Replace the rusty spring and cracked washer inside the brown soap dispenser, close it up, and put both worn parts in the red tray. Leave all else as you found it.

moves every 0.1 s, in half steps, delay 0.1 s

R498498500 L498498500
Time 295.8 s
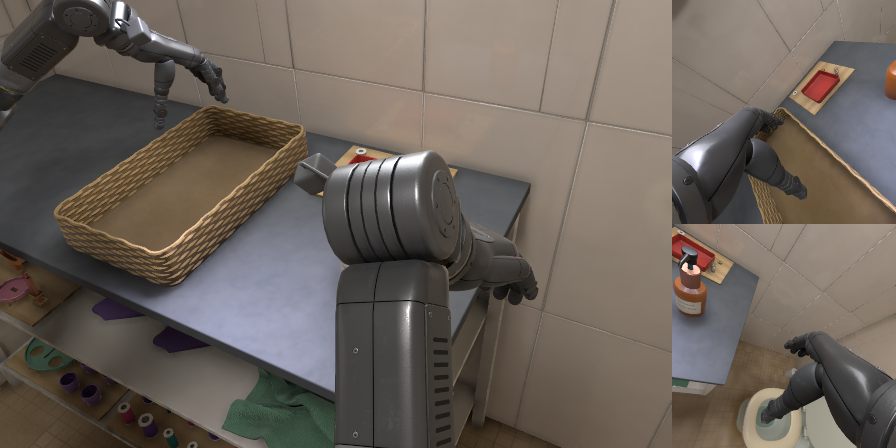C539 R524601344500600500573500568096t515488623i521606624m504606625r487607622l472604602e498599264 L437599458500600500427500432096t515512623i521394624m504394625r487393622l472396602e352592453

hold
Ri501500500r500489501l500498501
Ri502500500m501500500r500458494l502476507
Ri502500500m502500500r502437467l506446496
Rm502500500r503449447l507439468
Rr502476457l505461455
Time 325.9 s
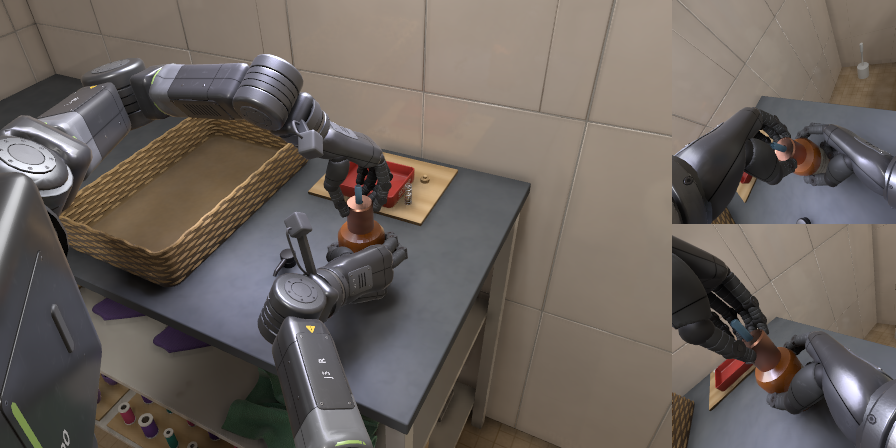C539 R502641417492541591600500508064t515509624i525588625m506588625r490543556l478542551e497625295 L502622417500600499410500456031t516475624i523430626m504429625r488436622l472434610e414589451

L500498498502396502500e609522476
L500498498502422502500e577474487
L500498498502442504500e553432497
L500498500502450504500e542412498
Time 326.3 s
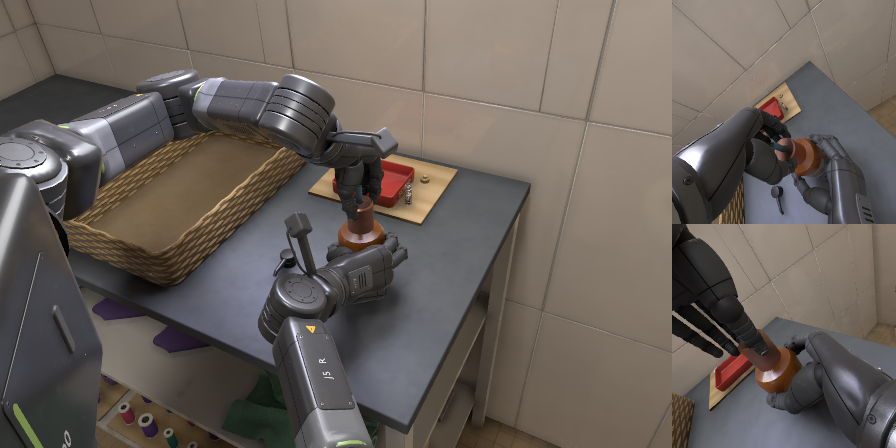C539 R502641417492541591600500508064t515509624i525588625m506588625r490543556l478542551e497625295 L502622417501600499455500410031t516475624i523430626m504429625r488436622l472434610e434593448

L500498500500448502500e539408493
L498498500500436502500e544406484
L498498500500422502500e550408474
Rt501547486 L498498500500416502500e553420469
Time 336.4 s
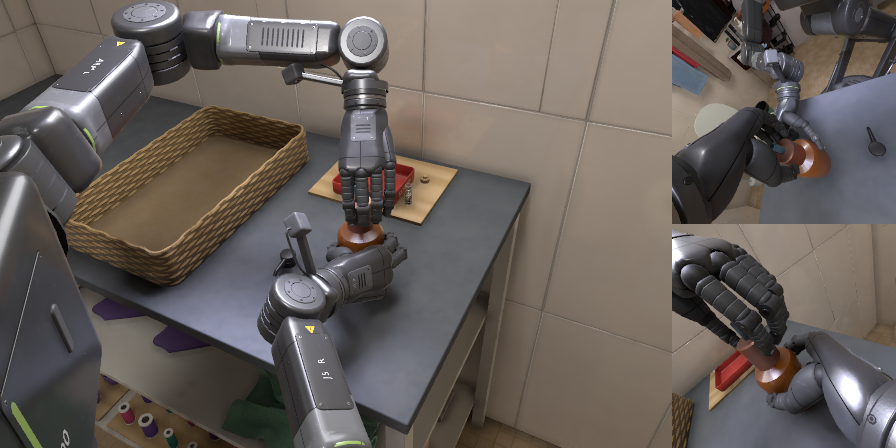C539 R502641417492541591600500508064t516508624i524587625m506588625r490543556l478542551e497625295 L501622417500600500506500600046t515484624i521423625m504423626r488422622l472421609e431569449

L500498498500490500500t500494500i500505500m500506500r500505500l500507500
L500498500500490500500
L500498500500490500500t500495500i500505500m500506500r500506500l501506500
L500498498500486500500t500501500i500505500m500506500r500506500l501506500
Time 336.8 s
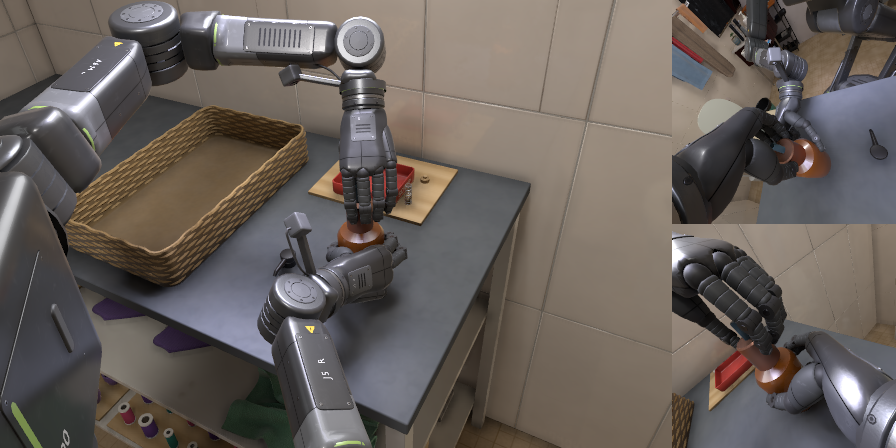C539 R502641417492541591600500508064t516508624i524587625m506588625r490543556l478542551e497625295 L501622418500600500501500600037t515480625i521428625m504428626r488427622l472427609e430569450

L500498498502476500500i500505500m500501500r500506500l500505500
Re498504502 L500498498502454500500t500498500i500501500m500501499r500506500e457500508
L500498500500432500500t501487498i499503499m500503499
L500498500500414498500t501480496i499508498m500506498
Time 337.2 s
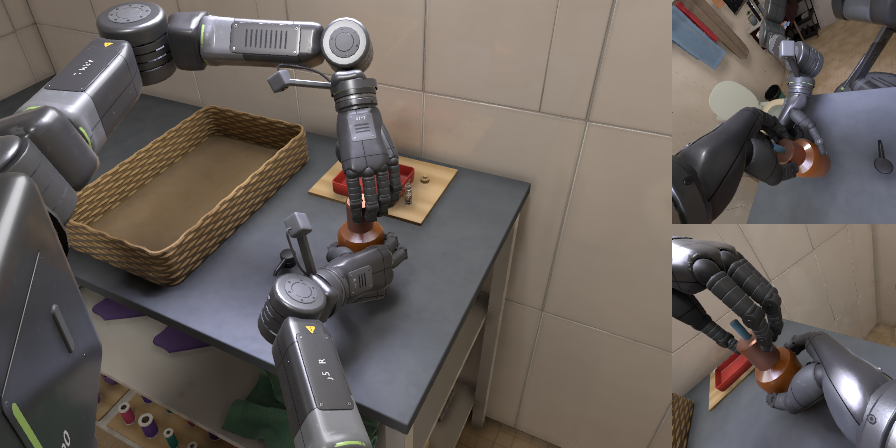C539 R502641417492541591600500508064t516508624i524587625m506588625r490543556l478542551e497625295 L501622417499600500477499597036t515481625i521430626m504429626r488434622l472433609e426569451

L500498498500402498500t502480495i499511497m500507498
L500498498500402500500t501485497i500510498
L500498498500406500500t500486497
L502498498500410500500t500483496i499511497m501508497
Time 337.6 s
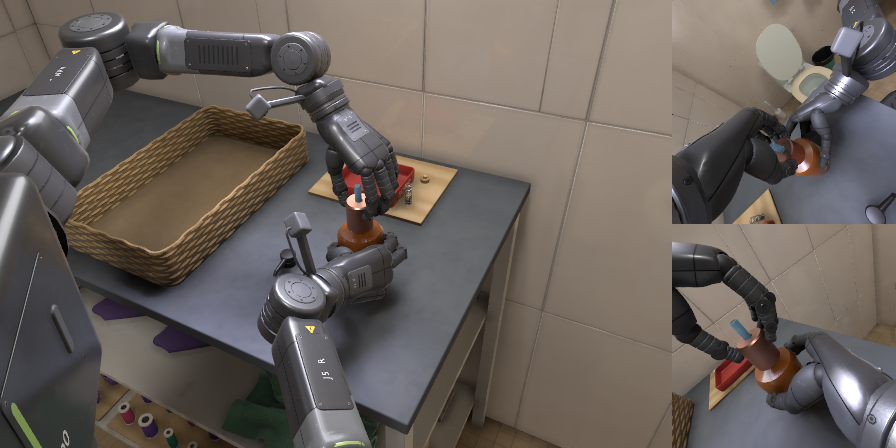C539 R502641417492541591600500508064t516508624i524587625m506588625r490543556l478542551e497625295 L501622417500600500422500562033t516477624i522430625m504429626r488435622l472433609e411572452

L500498498500412500500t501481495i499512497m501509497
L500498498500412500500t501480495i499513497
L500498498500412500500e514488497
L502498500500408500500t502480495m500510497
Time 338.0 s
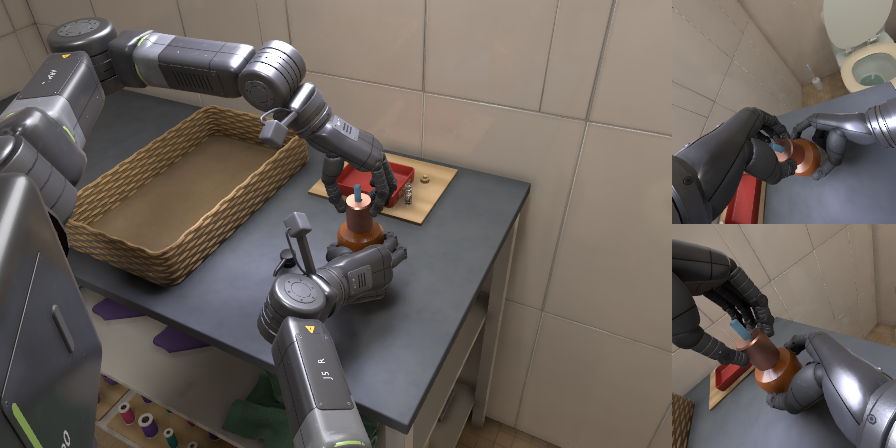C539 R502641417492541591600500508064t516508624i525587625m506588625r490543556l478542551e497625295 L502622417500600500400500497032t514477624i522430625m504429626r488435622l472433609e407573452

L502498500500404500500
L500498500502396502500e583466493
L500498500500386502500
L502498500502378500500
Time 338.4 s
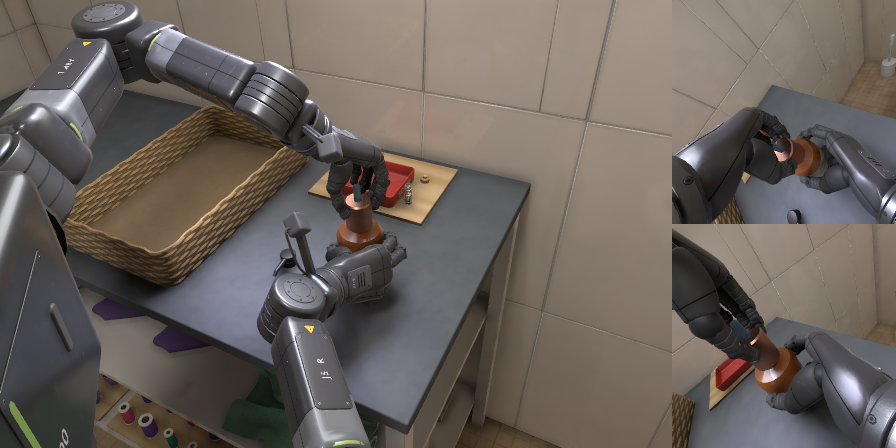C539 R502641417492541591600500509064t516508624i525587625m507588625r490543556l478542551e497625295 L502622417500600500420500439032t515477624i522430625m504429626r488435622l472433609e417568452

L500498500500378500500e622470463
L498498500500378502500t501484496i499511497m501509497e610464456
L498498500500380502500t501481495i499512497e595444446
L498498498502394502500t501480494e573444450
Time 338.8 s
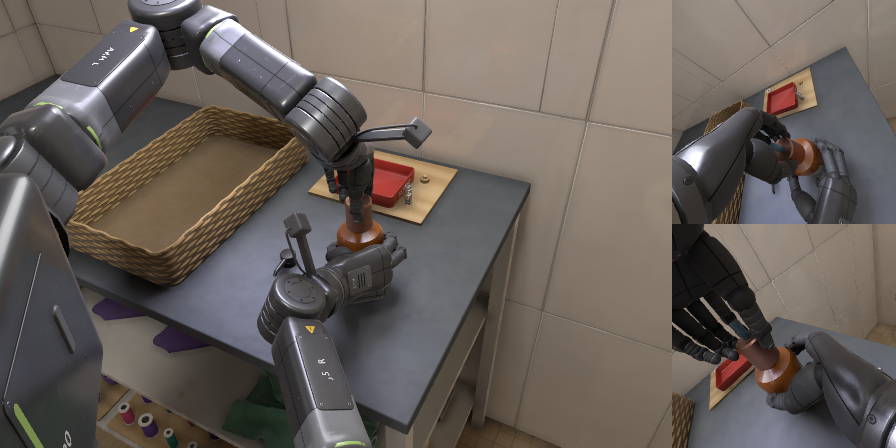C539 R502641417492541591600500509064t516508624i525587625m506588625r490543556l478542551e497625295 L502622418500600499494499400032t516477624i522430625m504429626r488435622l472433609e441561445

L496496498502416500500e548456460
L496496498500448500500
hold
L498498498498494500500
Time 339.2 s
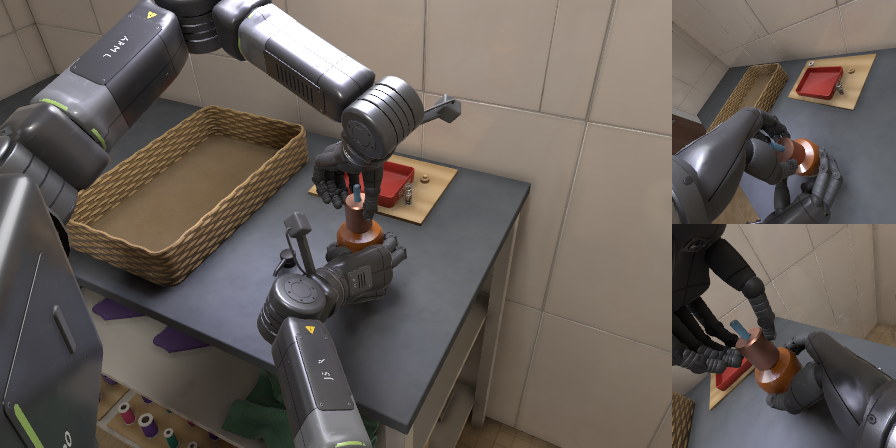C539 R502641417492541591600500509064t516508624i525587625m506588625r490543556l478542551e497625295 L502622418500600501544501410032t516477624i522430625m504429626r488435622l472433609e452552437

hold
hold
L498498498500508500500t500486497i499509498m500507498
L498498498500518500500t500496499i500503499m500502499e490490503
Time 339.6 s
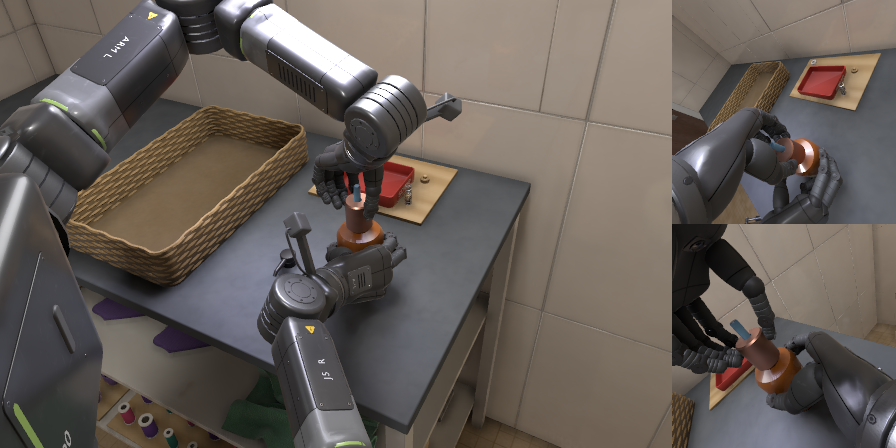C539 R502641417492541591600500509064t516508624i525587625m506588625r490543556l478542551e497625295 L502622418500600501544501410032t516477624i522430625m504429626r488435622l472433609e453553437

L498498498498540500500t500501500i500499500m500499500r500499500l500499500
L498498496498566500500t499501500i500499500m500498500r500498500l500498500
L498498498498592500500t499501500i500498500m500498500r500497500l500497500
L498498498500608500500t499502500i500498500m500497500r500497500l500497500e420508539
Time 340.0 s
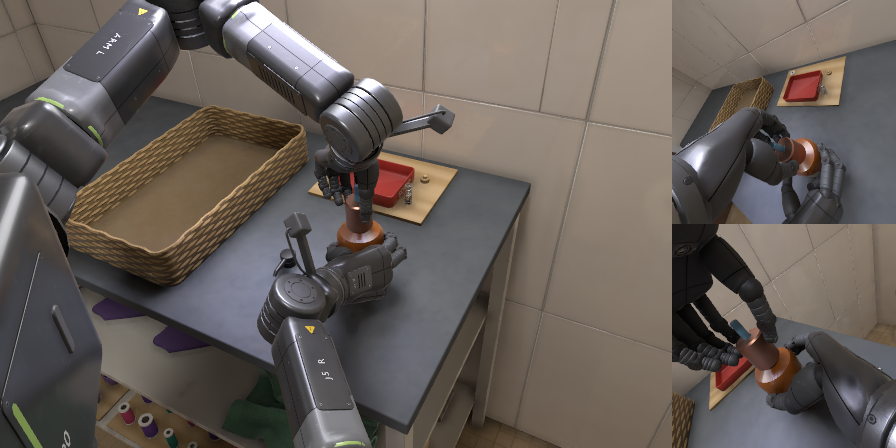C539 R502641417492541591600500509064t516508624i524587625m506588625r490543556l478542551e497625295 L502622418500600500512500401036t517479624i522428626m504427626r488434622l472432609e449552439

L498498496500614500500t499505500i500495500m500495500r500493500l500492500
L499498494500616500500t499505500i499496500m500496500r500490500l500491500e387552550
L500498496500616500500t499503500l500492500
L500498500500612498500
